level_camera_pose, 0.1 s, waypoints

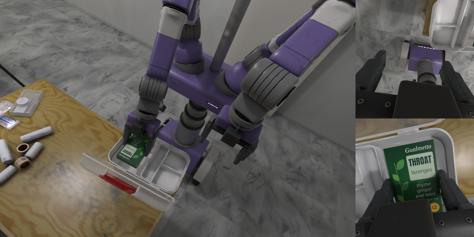R -31 558 322, -14 94 -31, -91 0 41, 75. L 197 398 250, 0 100 0, -86 0 51, 94. Camera 695, 15 76 63, 98 -20 0
R492640331486594469409500541075 L549600313500600500414500551094

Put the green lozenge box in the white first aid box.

R492656331486594469409500541072
